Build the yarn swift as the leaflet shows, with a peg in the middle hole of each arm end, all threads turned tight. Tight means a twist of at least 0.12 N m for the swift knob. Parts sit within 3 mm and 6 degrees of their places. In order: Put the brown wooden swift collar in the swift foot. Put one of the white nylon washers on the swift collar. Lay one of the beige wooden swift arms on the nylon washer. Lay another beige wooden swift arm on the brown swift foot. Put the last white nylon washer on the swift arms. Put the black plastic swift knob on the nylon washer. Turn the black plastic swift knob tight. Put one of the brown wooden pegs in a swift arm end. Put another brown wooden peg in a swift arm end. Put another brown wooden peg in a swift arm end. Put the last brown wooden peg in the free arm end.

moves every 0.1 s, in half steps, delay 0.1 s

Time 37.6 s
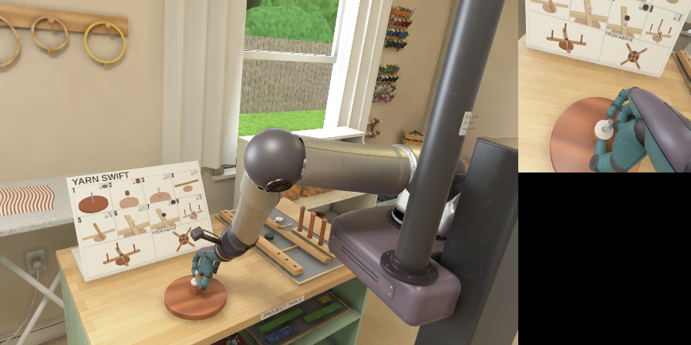C520 R475657463470593479462508592024t517520606i516574608m506543574r490540566l478539560e514541393

R502418499e516416510
R502420499e518418511
R502430499e518428511
R502454501e512452509
Re507476506
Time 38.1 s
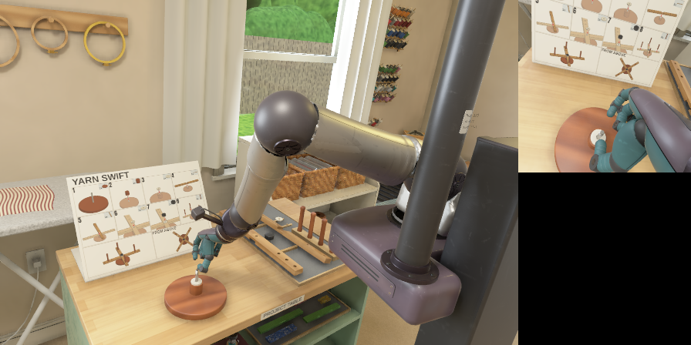C520 R475642463470593479462508592024t517520606i516574607m506543574r490540566l478539560e517525394

hold
hold
hold
hold
Rt500498504i500503506m500500504
Rt501491513i501513515m499505523
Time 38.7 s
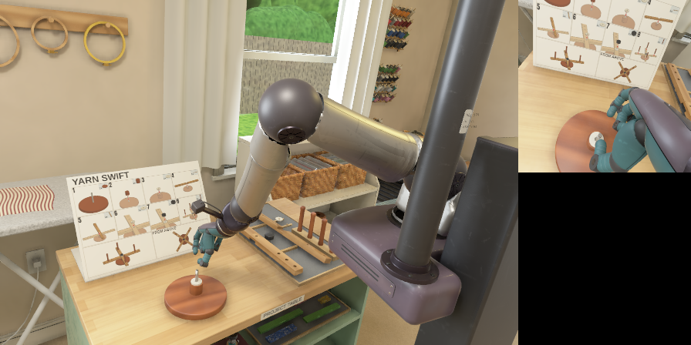C520 R475640463470593479462508592024t517520606i516574608m506543574r490540566l478539560e518522395

Rt501480517i503524516m498529544
Rt500473512i507523510m497554543
Rt500478504i506516502m500550525
Rt498489499i504507499m503534505
Rt498496499m503515500
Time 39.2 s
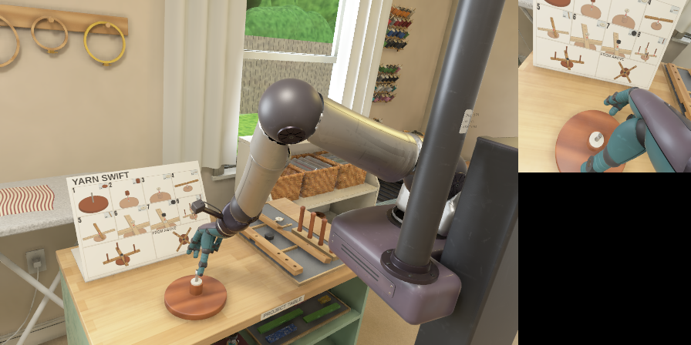C520 R475640463470593479462508592095t517490624i523605625m504596626r490540566l478539560e518522395

hold
hold
R517502523499510502500t500504501i500496500m500496499
R533504548499520502500t500511501i500489500m500489499
R553508576501530502500t500514501m500489500
